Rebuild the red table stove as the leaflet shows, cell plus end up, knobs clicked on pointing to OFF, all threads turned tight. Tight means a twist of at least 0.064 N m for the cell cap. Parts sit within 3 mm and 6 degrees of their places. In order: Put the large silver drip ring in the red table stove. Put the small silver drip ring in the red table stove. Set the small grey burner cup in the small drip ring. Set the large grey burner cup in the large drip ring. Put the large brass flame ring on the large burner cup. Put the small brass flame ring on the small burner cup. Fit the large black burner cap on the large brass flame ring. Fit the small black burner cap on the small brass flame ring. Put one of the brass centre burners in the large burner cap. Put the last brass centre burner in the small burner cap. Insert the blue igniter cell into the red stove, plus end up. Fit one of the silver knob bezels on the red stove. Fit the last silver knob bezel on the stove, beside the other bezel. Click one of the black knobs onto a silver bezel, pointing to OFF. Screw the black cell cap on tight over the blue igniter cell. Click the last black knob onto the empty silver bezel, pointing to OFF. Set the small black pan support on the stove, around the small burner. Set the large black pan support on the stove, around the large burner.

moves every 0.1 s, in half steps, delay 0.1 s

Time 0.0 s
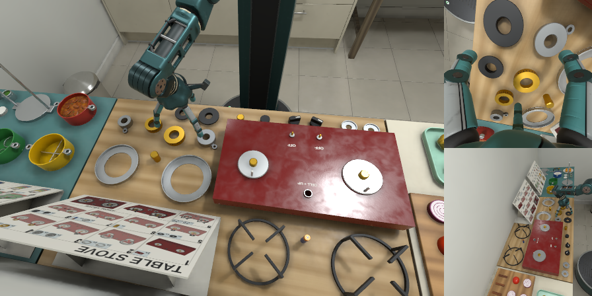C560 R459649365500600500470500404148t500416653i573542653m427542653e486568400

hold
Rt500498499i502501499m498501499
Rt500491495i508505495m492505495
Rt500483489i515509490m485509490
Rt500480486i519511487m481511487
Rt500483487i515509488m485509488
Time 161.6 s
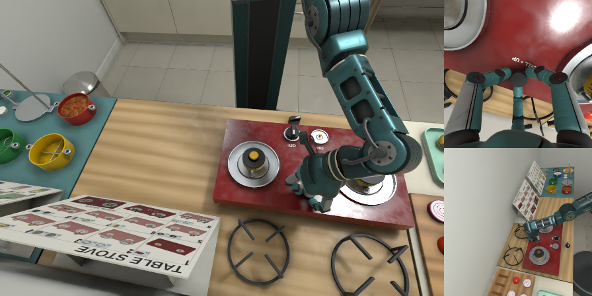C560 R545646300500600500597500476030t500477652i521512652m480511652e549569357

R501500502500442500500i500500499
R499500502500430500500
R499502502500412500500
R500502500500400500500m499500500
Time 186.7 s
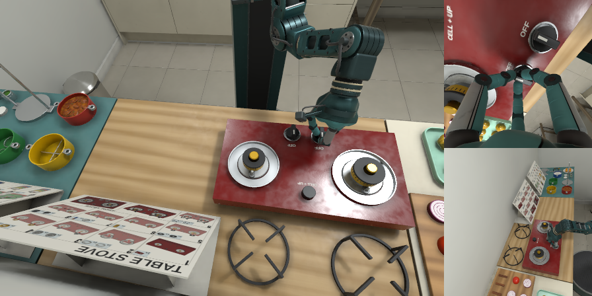C560 R559640338499600501526499596014t500486652i514508653m486508653e542611410

Rt500497499i503502499m497502499
Rt500497500m498501500
Rm498501500
Rt500498501i501500501
R500496500t500495501i502501501m497502500
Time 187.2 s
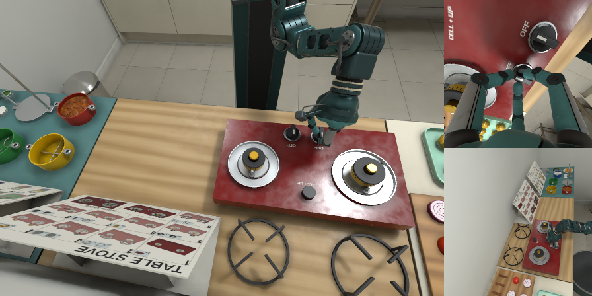C560 R559640338499600501526499596020t500483651i517510652m484509652e542611410

R493482494501502498500i502501501
R480468482499508498500i502501500
R456468457495518496500
R432476431491528493500
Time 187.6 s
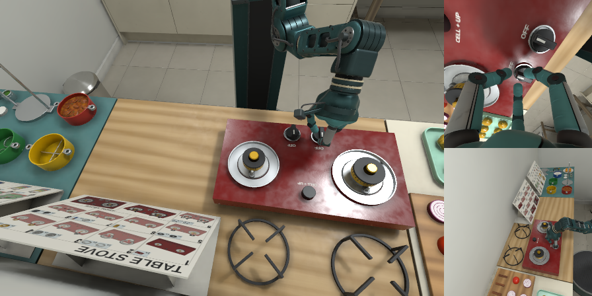C560 R558637337501600500529499596026t500478652i518511652m481511652e542611407

R419486416489534489500
R415490408485534486500
R416492406485534486500
R418492405485532486500
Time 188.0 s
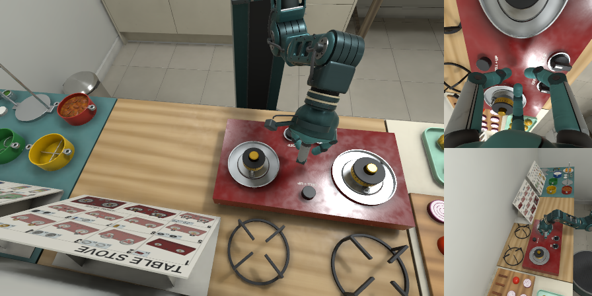C560 R542633320508599492550503587027t500478652i519511652m481511652e538607397

R420492406484530483500
R421492404484528483500
R421496404486526484500
R421504404486524482500
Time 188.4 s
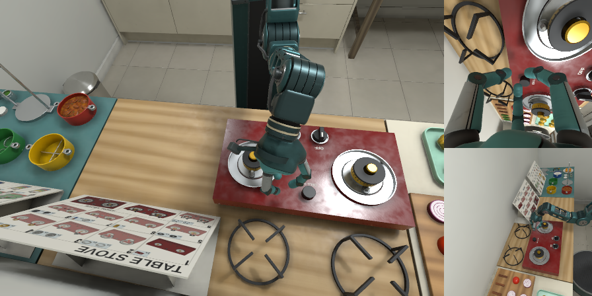C560 R524631299517596479569504573027t500478652i519511652m481511652e530601385

R428524414488520484500
R442542430491516489500
R466550458493510494500
R486544482
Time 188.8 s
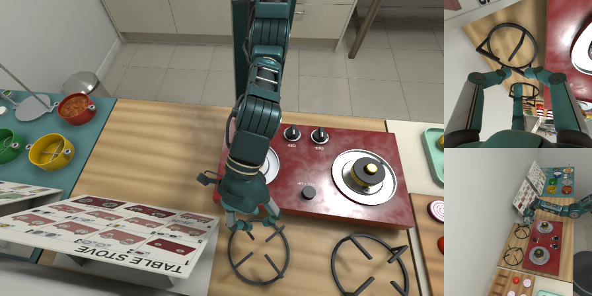C560 R508637279524592469580499561027t500478652i519511652m481511652e521589372

R499528498498502499500
R502510501
hold
hold
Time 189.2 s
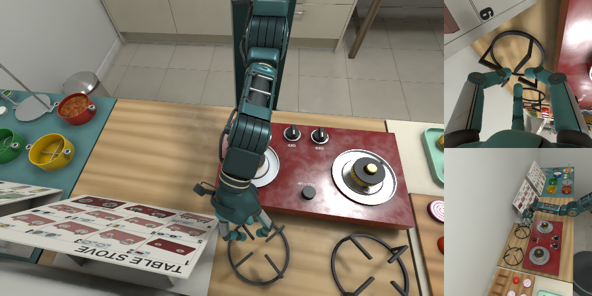C560 R507642278525591468580499559027t500478652i519511652m481511652e520589371

hold
R500514500
R500528500t500503500i498499500m502499500
R500530500t500505500i496498500m504498500
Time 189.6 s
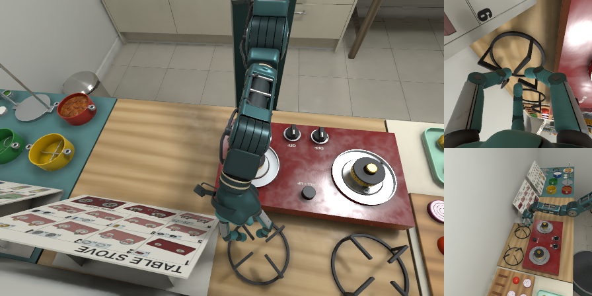C560 R507644278525591468580500560027t500478652i519511652m481511652e520589371

R500526500t500505500
R500516500t500505500i496498500m504498500
Rt500505500i496498500m504498500
Rt500505500i496498500m504498500
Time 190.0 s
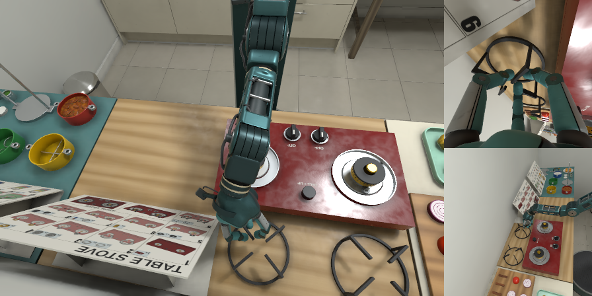C560 R507648277525591467580500560015t500485653i515508652m486508652e520589371

Rt500505500i496498500m504498500
Rt500500499i496498500m504498500
Rt500499499i495497500m502499500
Rm499500500
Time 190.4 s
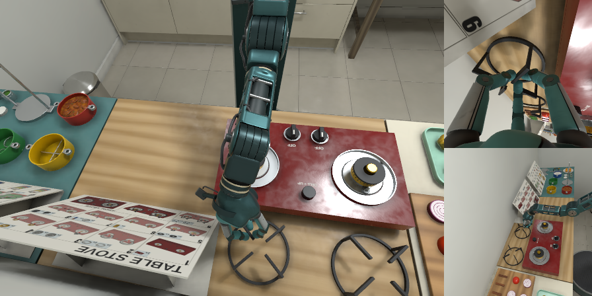C560 R507648278525591467580500560010t500486653i512507653m489507653e520589371

Ri495497500
Ri494497499
Rt500506497i492495495m508495496
R498496499t500518491i478487483m522487485
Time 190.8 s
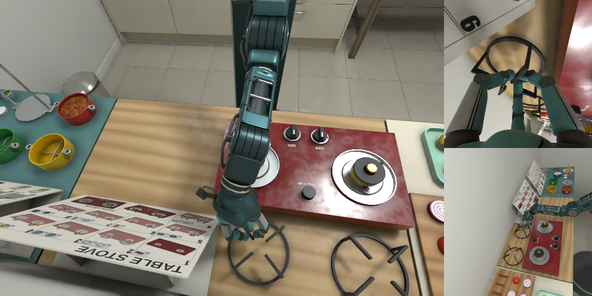C560 R507648278525591467580500560009t500485653i508505654m488507653e520589371

R500474500t500528483i468482470m533481473
R500448500t500530480i467481468m531482471
R500416506t500530480
R499390518i468481468
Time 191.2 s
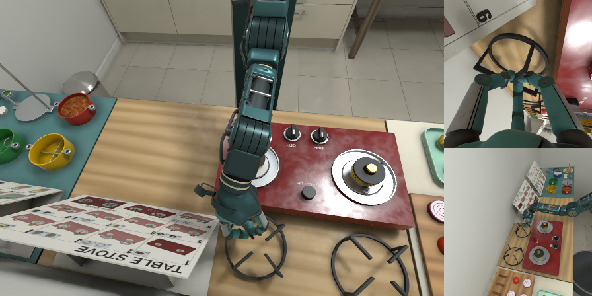C560 R507641278524591468580500559000t500487652i505503651m495503649e520589372

R496386545t500529480
R497396572
R498422599
R499446616
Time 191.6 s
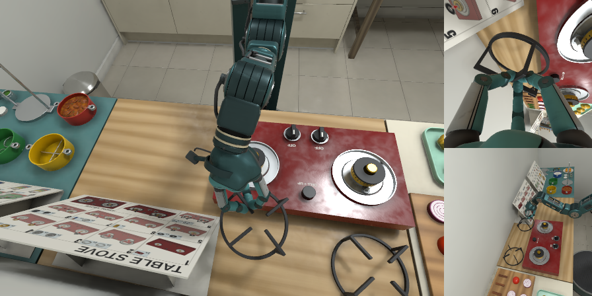C560 R506617292524591467581500559000t500487652i505503651m495503649e520595378

R502474629
R506492630500500500500
R508512622
R510524606
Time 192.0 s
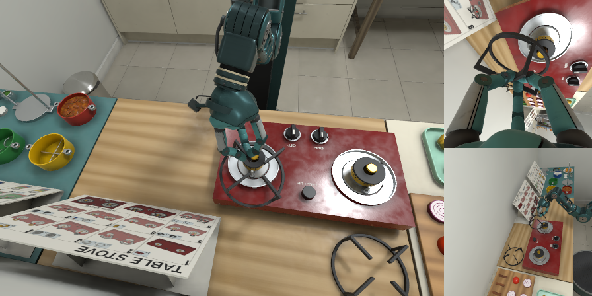C560 R507614316523591466581501559000t500487652i505503651m495503649e521604391

R508538569502500499500
R502542530
R500528506
R500510500
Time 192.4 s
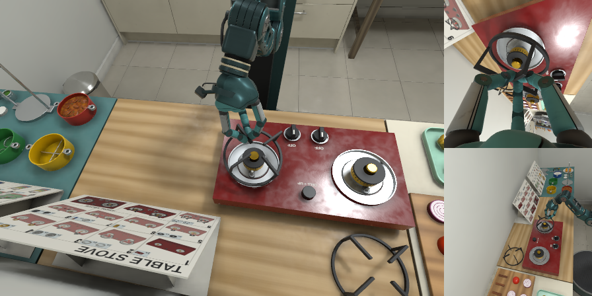C560 R508622328524591467581500559000t500487652i505503651m495503649e524610406

hold
hold
hold
hold
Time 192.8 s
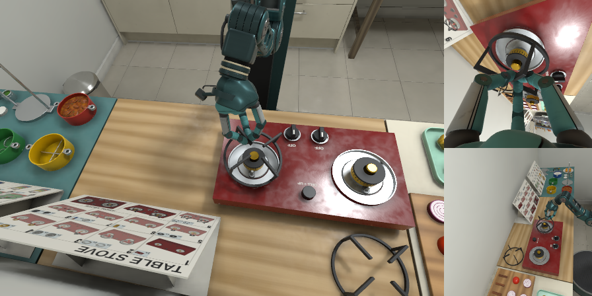C560 R508622328524591467581500559000t500487652i505503651m495503649e525611407

R505502495
R509508490
R506514493
R501520498498502499500
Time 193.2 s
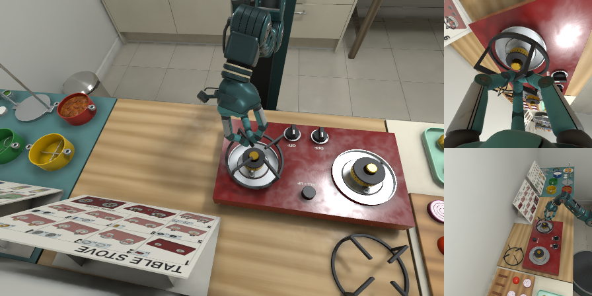C560 R510624327524592468581500559000t500487652i505503651m495503649e525611407

R499520504496502499500
R495518509493500496500
R492518512488500492500
R492516514484500491500
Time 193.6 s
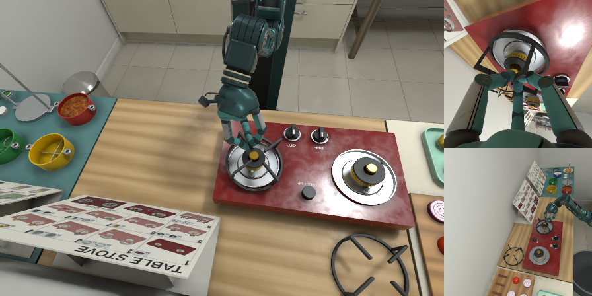C560 R509628328526590464581500559000t500487652i505503651m495503649e526612410

R492516514484500489500
R492518514484500489500
R492518512484500491500
R493516509488500492500
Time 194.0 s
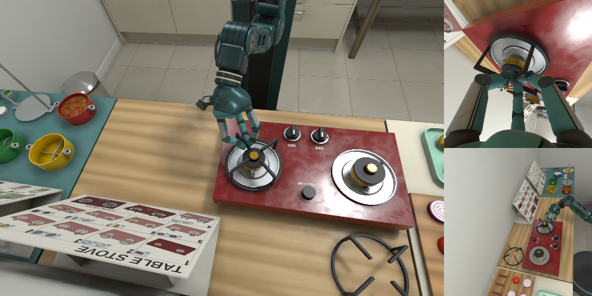C560 R507633330532582453581501558000t500487652i505503651m495503649e528614422

R496510505493500496500
hold
hold
hold
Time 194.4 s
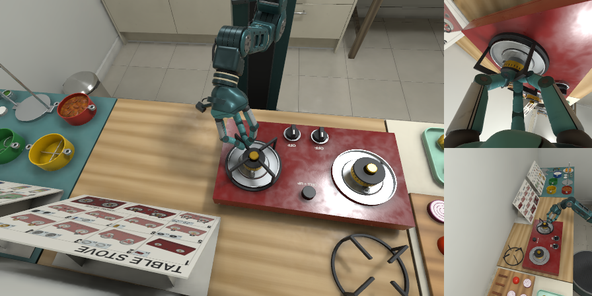C560 R507634331534580450581502558000t500487652i505503651m495503649e529614424

Rt500516491i482489486m517490488
Rt500501500i499500500m501500500
R500498500t500499500i501500500m499500500
R500498500t500499500i501501500m499501500
R500498500t500499499i501501499m499501499
Rt500498499i502501499m498501499
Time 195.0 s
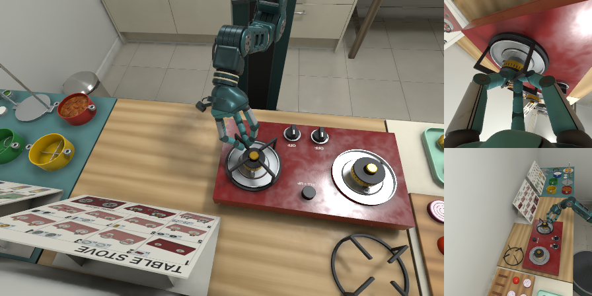C560 R507633331534580451581502558005t500484653i507504652m492504650e529614424

R500498500t500493499i511506500m493504501
Rt500493500i513507500m491505502
Rt500496500i510506501
Rt500501501i504502501m495503502
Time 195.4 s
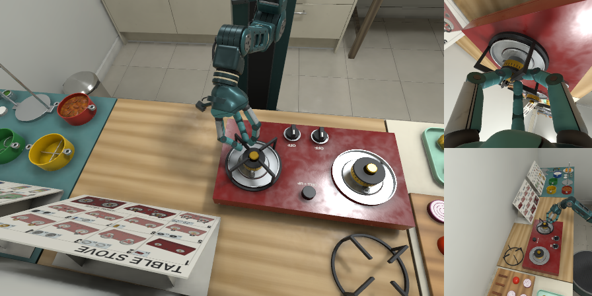C560 R507633331534580450581502558024t500477652i518510651m485509651e529614424

R501496498
R503478497m498501501
R508456492500498500500t500499500i500500501m498501500
R529438471499494504500t500499500i501500500
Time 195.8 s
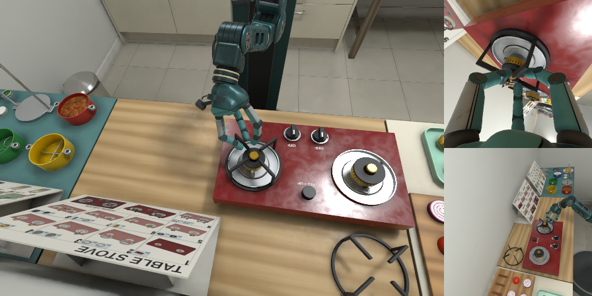C560 R508628330534580451581502559026t500479653i519511652m482510652e528614421

R552432446498490508500
R573444425498488508500
R585462411500490508500
R592482407502494507500
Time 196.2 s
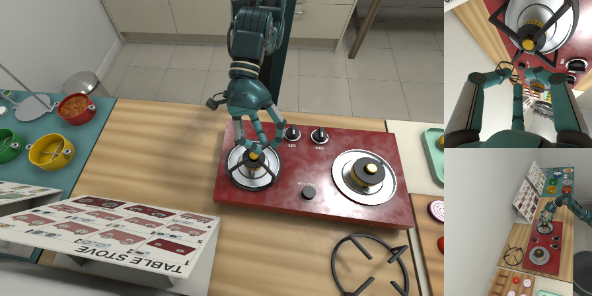C560 R519617318533581452577507564027t500478653i519511652m481511652e527612411

R594496406503496505500
R592504407503500503500
R592506407504504501500
R591508409505506497500
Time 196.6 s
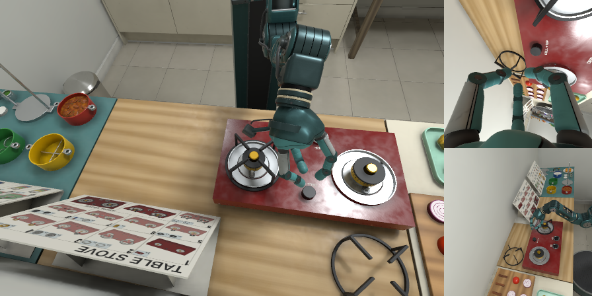C560 R542617295531584455576507565027t500478653i519511652m481511652e535603389

R592510407507508498500
R590520406507510498500
R586528412507512498500
R572542426505510497500
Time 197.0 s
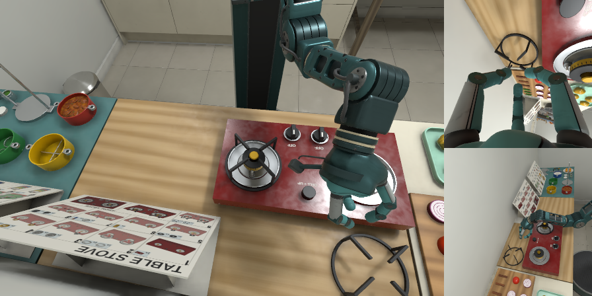C560 R562621275529586458580502560027t500478653i519511652m481511652e545590372

R556554441502508499500
R537556463502506499500
R518548480
R505536491
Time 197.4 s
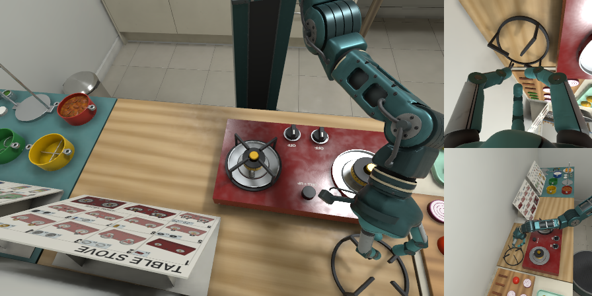C560 R571631267529587459582500557027t500478653i519511652m481511652e551579364

hold
hold
hold
hold
hold
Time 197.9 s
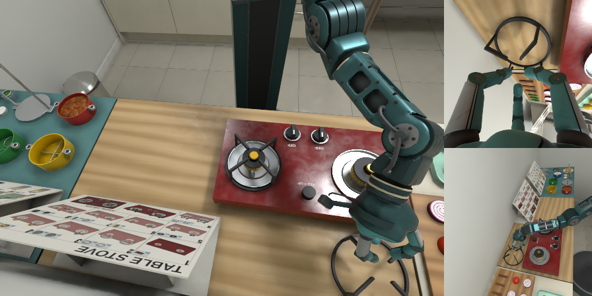C560 R571634266528587459582500557027t500478653i519511652m481511652e552577363

R500502500
R500512500e500512500
R500526500e500528500
R500536500e500538500
R500534500e500536500
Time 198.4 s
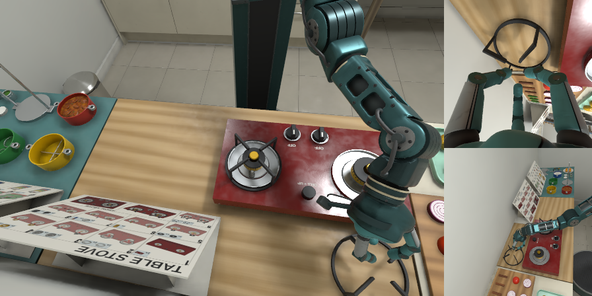C560 R571638266528587459582500557027t500478653i519511652m481511652e552582363

R500522500e500522500
hold
hold
hold
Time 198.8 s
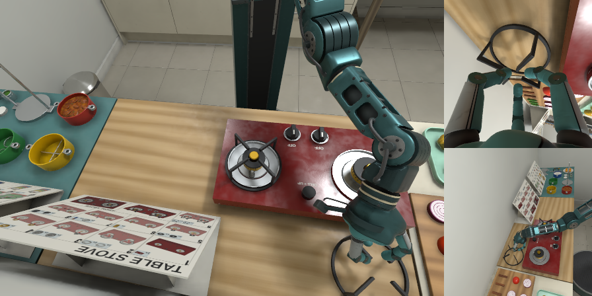C560 R571642266528587459582500557027t500478653i519511652m481511652e552585363

hold
hold
R500514500
R500528500t500503500i498499500m502499500
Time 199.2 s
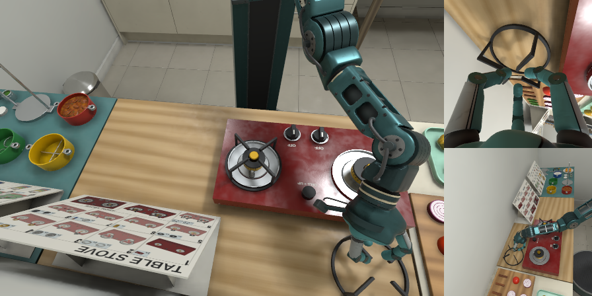C560 R571642266528587459582500557027t500478653i519511652m481511652e552585363

R500532500t500505500i496498500m504498500
R500526500t500505500
R500516500t500505500i496498500m504498500
Rt500505500i496498500m504498500
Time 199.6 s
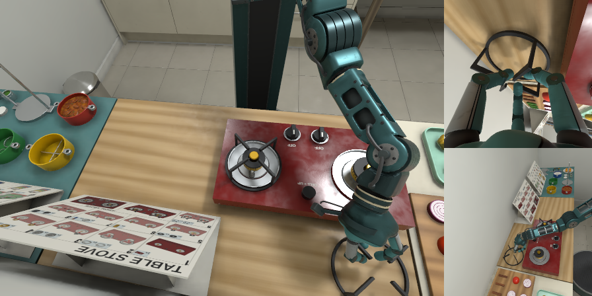C560 R571648266529587459582500557019t500483653i516509652m484509652e552582362

R500500500500502500500t500505500i496498500m504498500
Rt500505500i496498500m504498500
Rt500501500i496498500m504498500
Ri496498500m501500500
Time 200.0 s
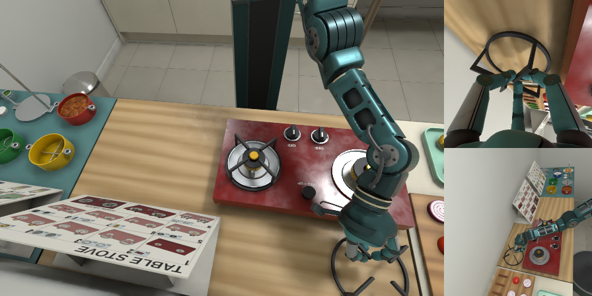C560 R571648266528587459583500556010t500486653i512507653m488507653e552582361

Rt500508496i492496496m508495496
Rt500521489i479488485m522488485
Rt500530480i469482472m532481472
Rt500532477i469482471m531482471
R498494499t500533477i473484475m528483474
